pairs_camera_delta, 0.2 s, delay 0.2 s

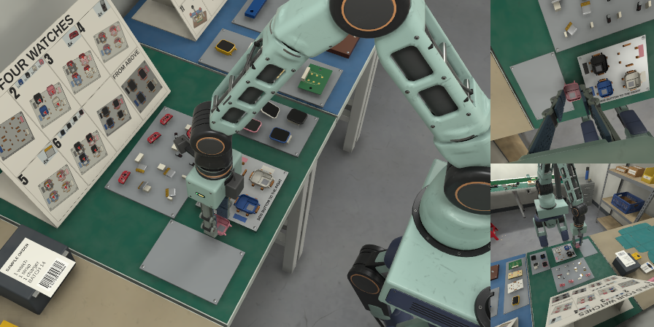R -55 107 1211, -1 57 82, 48 -71 51, 35. Base. Camera 1114, 0 -57 -82

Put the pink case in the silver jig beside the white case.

position x=+20 y=-76 z=+53 rotation rx=-0.1 ry=-0.2 rz=-1.2 grip=-4 | base forward=+0 left=+0 turn_left=+0.0
